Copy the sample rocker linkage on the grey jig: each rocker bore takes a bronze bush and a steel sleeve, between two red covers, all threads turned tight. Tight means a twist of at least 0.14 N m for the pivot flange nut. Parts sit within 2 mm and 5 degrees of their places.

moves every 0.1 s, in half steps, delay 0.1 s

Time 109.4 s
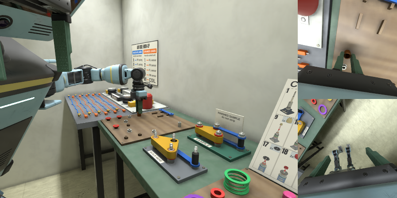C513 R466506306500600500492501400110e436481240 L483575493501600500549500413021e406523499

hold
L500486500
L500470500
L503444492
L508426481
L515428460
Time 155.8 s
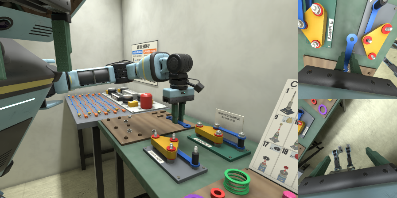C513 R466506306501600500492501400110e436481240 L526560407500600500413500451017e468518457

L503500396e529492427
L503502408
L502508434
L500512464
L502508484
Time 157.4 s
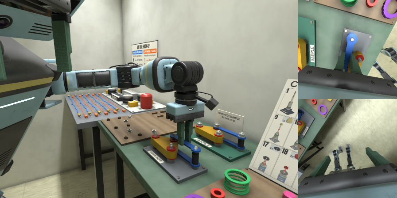C513 R466506306500600500492501400110e436481240 L527566379500600499413500451017e476520438

hold
hold
hold
L500500500500500500510
L500500500500500500509
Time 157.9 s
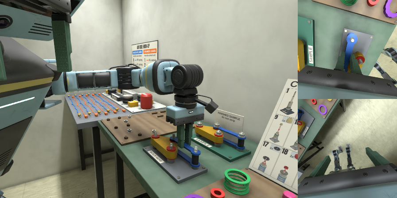C513 R466506306500600500492501400110e436481240 L527568379500600499413500451017e476521438

hold
hold
L500494500
L500482500
L500470502500496500500
L497464508500490500500
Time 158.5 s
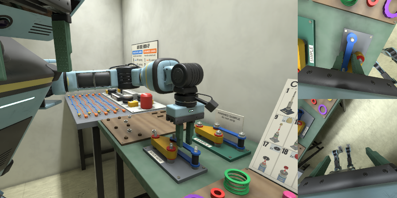C513 R466506306500600500492501400110e436481240 L527566379501600499413500451026e476520438

L491468523500478500504e493480521
L482478546500460500500e482484550
L471488571500442500500e475492570
L463496586500428502500
L460500594500420502500
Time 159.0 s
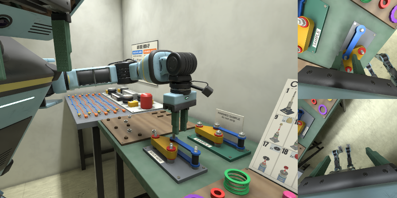C513 R466506306501600501492501400110e436481240 L523559389501600499432500427030e473516447

L462500594500414500500
L462500594500410500500
L460500594500410502500e445500574
L461506592500414502500e439496571
L463514592500418500500
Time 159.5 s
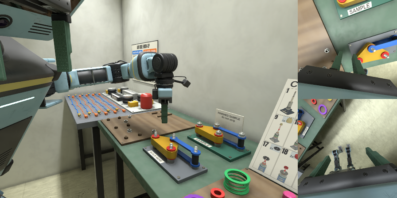C513 R466506306500600501492501400110e436481240 L512559415501600499506499400030e459518470

L468526581500428500500
L474538561500438502500
L483542538500454502500
L492536517502474500500
L498522504502490500500
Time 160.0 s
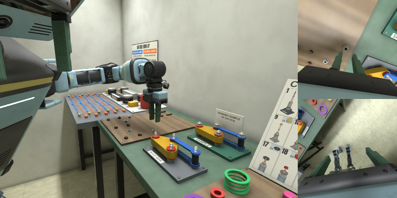C513 R466506306501600501492501400110e436481240 L504567434501600499564499423030e445521484

L500510500500498500500
hold
hold
hold
L500508500500502500500
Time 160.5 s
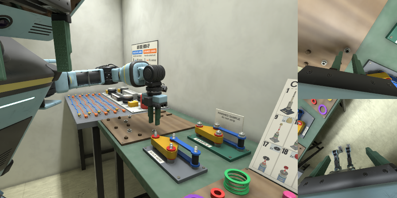C513 R466506306500600500492501400110e436481240 L504570435501600500568499426030e445522484

L500518500500504500500
L500528500500504500500
L500532500
L500528500
L500522500
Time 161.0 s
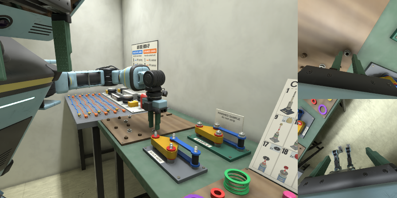C513 R466506306500600500492501400110e436481240 L504576435501600500566499425030e445524484

L500514500
L500508500
hold
hold
L500500500500500500470
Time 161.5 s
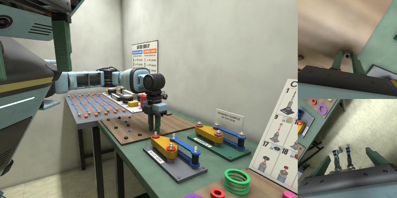C513 R466506306500600500492501400110e436481240 L504579435501600500566499425030e444525484

hold
hold
hold
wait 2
L500486500
L500470498
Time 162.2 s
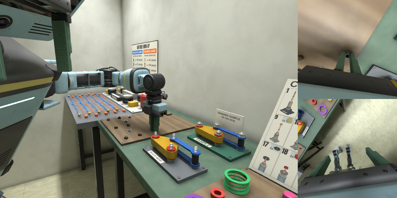C513 R466506306500600500492501400110e436481240 L504579435501600500566499425016e444525484

L503446492500494500500e509476493
L506428483500484500500e518470486
L515428463500468500500e529472477
L523442442500452500500
L530462421500440502500
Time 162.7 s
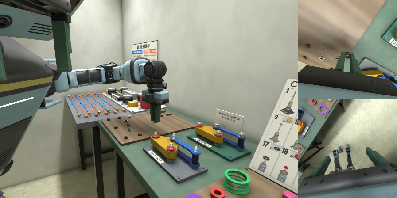C513 R466506306500600500492501400110e436481240 L506564430501600499575499434016e448520481

L536480406500434500500
L536494400500432500500
L536500400500432500500e558490422
L536502406500438498500e550488423
L532502415500446498500e541494428
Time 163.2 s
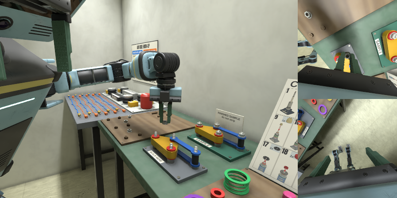C513 R466506306500600500492500400110e436481240 L515559406500600500599500489016e465516463

L521506442500462500500e526498449
L512508465500478500500
L506504485
L500504496
hold
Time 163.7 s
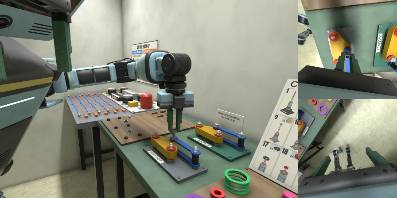C513 R466506306500600500492500400110e436481240 L520560391500600500598500520016e472515450

hold
L500502502
L500504500
L500510500
L500514500
L500512500
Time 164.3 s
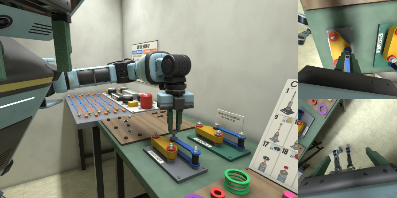C513 R466506306500600500492501400110e436481240 L520561391500600500598500519016e472516450

L500508500
L500508500
L500508500
hold
hold
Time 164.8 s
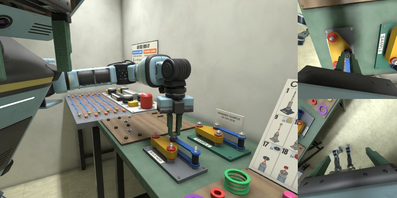C513 R466506306500600501492501400110e436481240 L520564391500600500598500519016e472518451

L502500500498548500500
L502500500498596500500e498500504
L502500500500612498500
L502500500500614498500
L500500500500616500500
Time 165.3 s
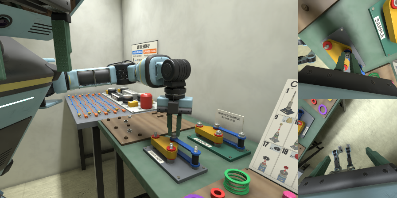C513 R466506306501600500492501400110e436481240 L520564391500600500593499464016e471518451

L500500498500616500500e500500500
L500500498500616500500
L500500500500616500500
L500500500500616500500e500500500
L500500500500614500500
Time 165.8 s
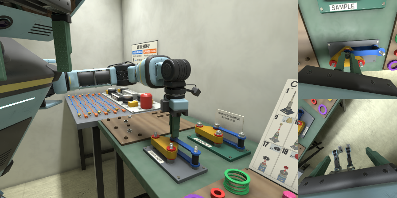C513 R466506306500600501492501400110e436481240 L520564391501600500511500401016e472519451

L500500500500614502500
L500500500500614502500e500498498
L500500500500614500500
L500500500500616500500
L500500500500614500500e498500504
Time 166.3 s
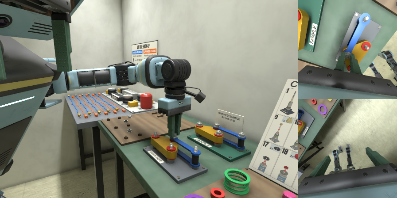C513 R466506306501600501492501400110e436481240 L520564391500600500417500444016e472519450

L500500500500614500500
L500500500500616500500
L500500500500614500500e498500504
L500500502500614500500
L500500502500614500500
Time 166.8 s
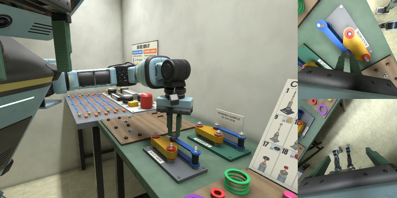C513 R466506306500600500492501400110e436481240 L520564391501600500412501547016e472519451

L500500502500614500500e500500502
L500500502500614500500
L500500502500616500500
L500500502500616500500e500500500
L502500500500614500500
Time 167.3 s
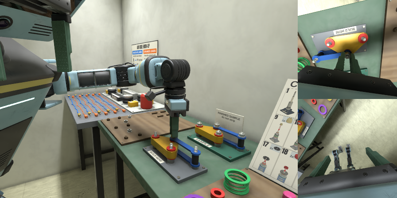C513 R466506306500600501492501400110e436481240 L520564391501600499501500600016e472520451

L502500500500606500500
L502500500500568500500
hold
hold
L500500500500500500500
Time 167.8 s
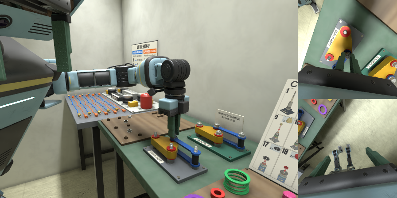C513 R466506306500600500492501400110e436481240 L520564391501600499567500574016e472521451

L500500500500492500510
L500500500500450500508e500492500
L500500500500406500500
L500500500500386500500
L500502500500384500500e500500500
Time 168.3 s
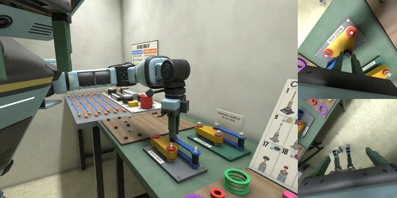C513 R466506306500600501492501400110e436481240 L520564391501600499536500593024e472520451

L500500498500382500500
L500500498500382500500e502494496
L500500500500382500500
L500500502500382500500
L500500500500382500500e498496502
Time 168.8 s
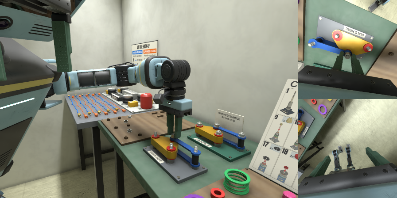C513 R466506306500600501492501400110e436481240 L520565391501600500433501574024e472520451

L500500500500384500500
L500498500500382500500
L500502500500382502500e500500500
L500500500500382500500
L500500500500382500500
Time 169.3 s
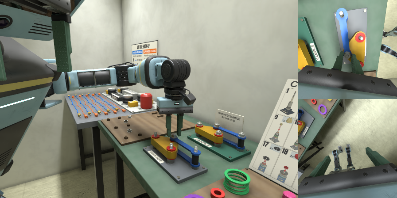C513 R466506306500600500492501400110e436481240 L520565391500600500404500473024e472520451

L500498500500380500500e500496500
L500500500500382500500
L500500500500384500500e500496500
L500502500500382500500
L500500500500380500500e498494502
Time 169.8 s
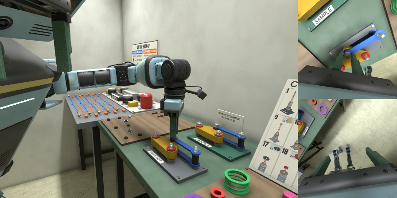C513 R466506306500600501492501400110e436481240 L520565391500600500481500402024e472519451

L500500500500380500500
L500500500500382500500
L500502500500382500500e498500504
L500498500500382500500
L500498500500400500492
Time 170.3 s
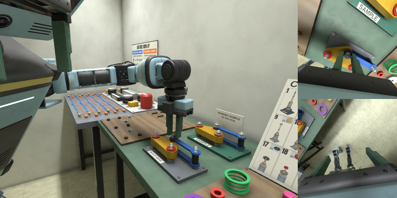C513 R466506306500600500492501400110e436481240 L520565391500600500580500441024e472518451

L500502500500482500500e498498504
L500502500500568500500
L500500500500608500493
L500500500500618500500e500502500
L500500500500620500493
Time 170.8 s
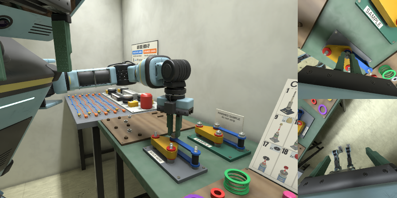C513 R466506306500600501492501400110e436481240 L520565391500600499577499436017e472519451

L500500500500618500500
L500500500500618500500e500500500
L500500500500618500500
L500500500500618500500
L500500500500620500500e500500500
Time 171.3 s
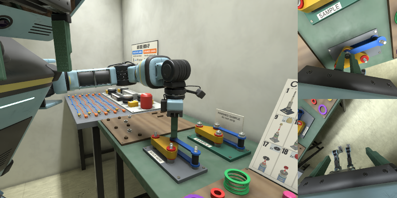C513 R466506306501600501492501400110e436481240 L520565391501600500477500403016e472519451

L500500500500618500500
L500500500500618500500
L500500500500618502500e498498502
L500500500500618500500
L500500500500618500500
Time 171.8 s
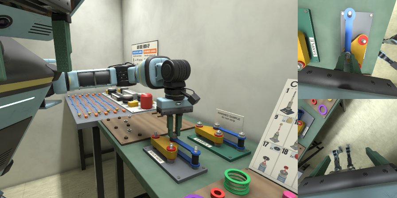C513 R466506306500600500492501400110e436481240 L520565391500600500403500478016e472519451

L500500500500616500500e500498500
L500500500500618500500
L500500500500618500500
L500500500500618500500
L500500500500618500500e500498500
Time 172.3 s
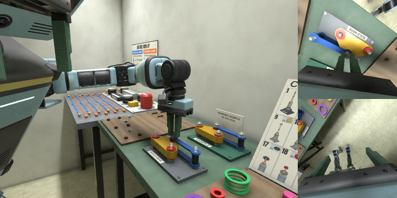C513 R466506306500600500492501400110e436481240 L520565391501600500437501578016e472520451

L500500500500620500500
L500500500500620500500
L500500500500618500500e502500498
L500500500500608500500
L500500500500568500500
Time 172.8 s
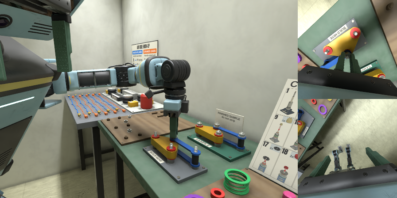C513 R466506306500600501492501400110e436481240 L520565391501600500542500591016e472520451

L500500500500524500500
hold
hold
L500500500500450500510
L500500500500402500508e500496500
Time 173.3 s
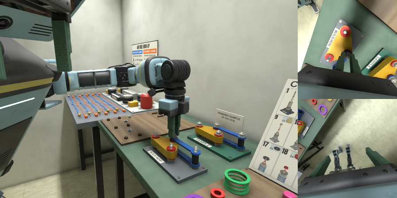C513 R466506306501600501492501400110e436481240 L520565391501600500567500574016e472521451

L500500500500386500500
L500500500500382500500
L500502500500382500500e500498500
L500500500500382500500
L500498500500382500500e500496500
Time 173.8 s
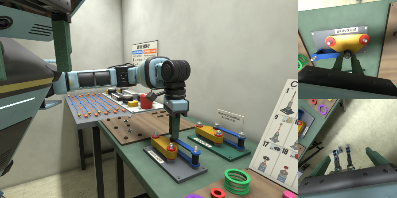C513 R466506306500600500492501400110e436481240 L520565391501600499471501596024e472520451

L500500500500382500500
L500500500500384500500e502496496
L500500500500384500500
L500500500500382500500
L500502500500382502500e498496502
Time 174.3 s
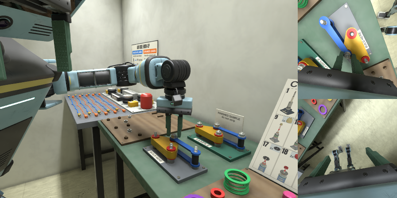C513 R466506306501600500492501400110e436481240 L520565391501600499401501517024e472520451

L500500500500382502500
L500498500500382500500
L500500500500382500500e500496500
L500500500500382500500
L500500500500382500500
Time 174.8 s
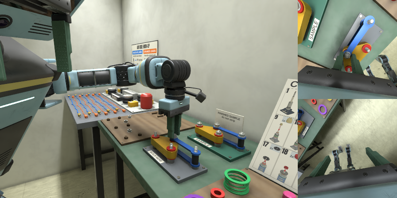C513 R466506306500600500492501400110e436481240 L520565391500600499441500419024e472519451

L500500500500384500500
L500500500500382500500e500492500
L500502500500382500500
L500500500500382500500
L500500500500382500500
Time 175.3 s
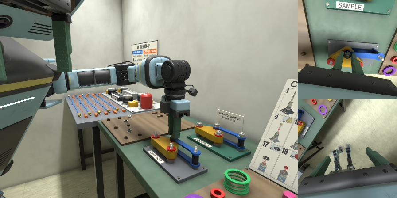C513 R466506306500600501492501400110e436481240 L520565391501600499546499411024e471518451

L500500500500382500500e500496500
L500500500500398500492
L500498500500480500500
L500500500500568500500e500500500
L500500500498610500492
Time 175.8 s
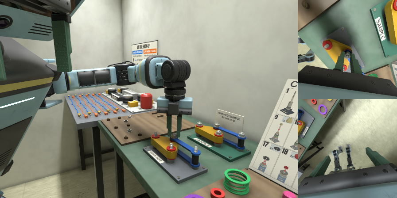C513 R466506306500600501492501400110e436481240 L520565391500600500596499472018e472519451

L500500500500618500500
L500500500500620500500e500500500
L500500500500618500500
L500500500500616500493
L500500500500618500500e500502500
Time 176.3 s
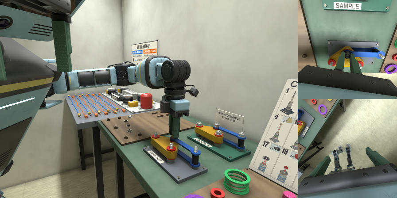C513 R466506306500600500492501400110e436481240 L520565391500600499521499402017e472519451

L500500500500618500500
L500500500500618500500e500496500
L500500500500618500500
L500500500500618500500
L500500500500618500500e498500502
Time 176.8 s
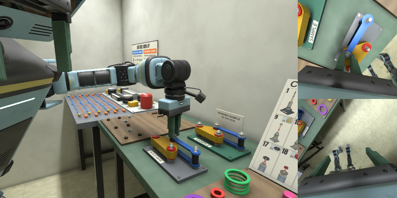C513 R466506306500600501492501400110e436481240 L520565391500600499421500438016e472519451

L500500500500618500500
L500500500500618500500
L500500500500618500500e500500500
L500500500500618500500
L500500500500618500500
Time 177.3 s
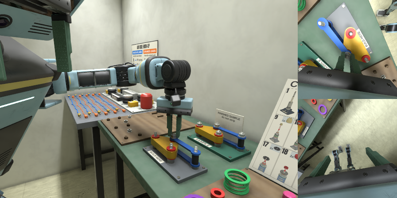C513 R466506306500600500492501400110e436481240 L520565391500600500410500543016e472520451

L500500500500618500500e498500504
L500500500500618500500
L500500500500620500500
L500500500500620500500e498500504
L500500500500618500500
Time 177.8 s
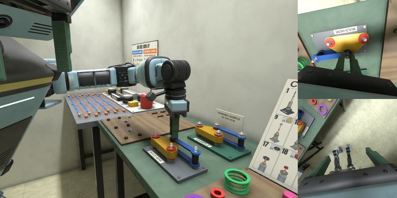C513 R466506306500600501492501400110e436481240 L520565391501600500499500600016e472521451

L500500500500608500500
L500500500500568500500
L500500500500526500500
hold
hold
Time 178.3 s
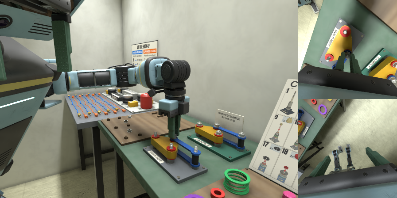C513 R466506306500600501492501400110e436481240 L520565391501600500568500574016e472521451

L500500500500450500510e498494504
L500500500500400500508
L500500500500384500500
L500502500500382500500e500498500
L500500500500382500500
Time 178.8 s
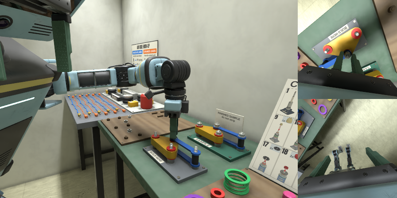C513 R466506306500600500492501400110e436481240 L520565391501600500516500599024e472521451

L500498500500382500500
L500500500500382500500e500496500
L500502500500380500500
L500500500500382500500
L500500500500384500500e500498500
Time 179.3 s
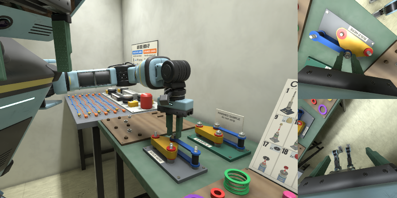C513 R466506306500600500492501400110e436481240 L520565391501600500418501557024e472520451

L500500500500382500500
L500500500500382500500
L500500502500384500500e500496500
L500500500500384500500
L500500500500382500500
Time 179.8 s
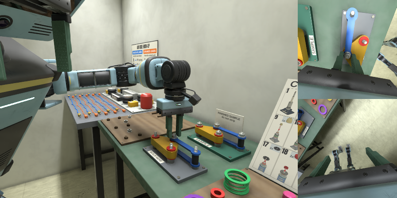C513 R466506306500600500492501400110e436481240 L520565391501600500412500452024e472520451

L500502500500382502500e500496500
L500500500500384500500
L500498500500382500500
L500498500500382500500e500500500
L500500500500382500500
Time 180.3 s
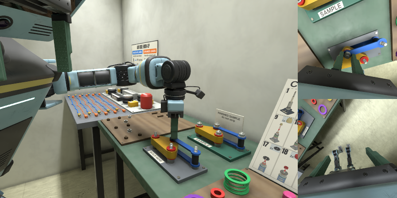C513 R466506306500600501492501400110e436481240 L520565391500600500504500400024e472519451

L500500500500384500500e500494500
L500500500500384500500
L500500500500382500500
L500502500500398500492e500500500
L500500500500480500500
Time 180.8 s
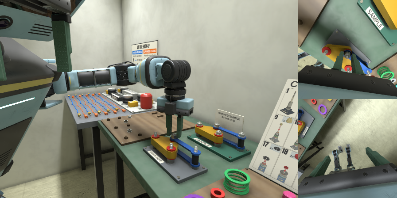C513 R466506306500600500492501400110e436481240 L520565391500600499591500459024e472519451

L500498500500570498492
L500498500500610500500e500500500
L500500500500616500500
L500500500498616500493e500496500
L500500500500618500500
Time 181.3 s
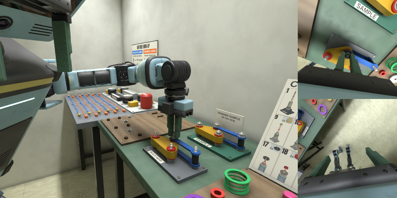C513 R466506306500600501492501400110e436481240 L520565391501600500561499421017e472519451

L500500500500618500500
L500500500500618500500
L500500500500618500500e500498500
L500500500500618500500
L500500500500618500500
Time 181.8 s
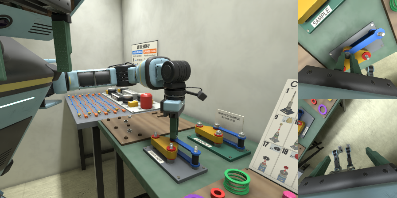C513 R466506306500600500492501400110e436481240 L520565391500600499456500410016e472520451

L500500500500618500500e500500500
L500500500500616500500
L500500500500618500500
L500500500500618500500e500500500
L500500500500620500500
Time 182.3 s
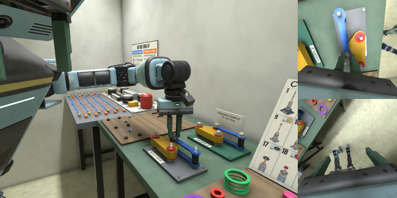C513 R466506306500600501492501400110e436481240 L520565391500600500400500499016e472520451

L500500500500618500500
L500500500500618500500e500498500
L500500500500618500500
L500500500500618500500
L500500500500618500500e500500500
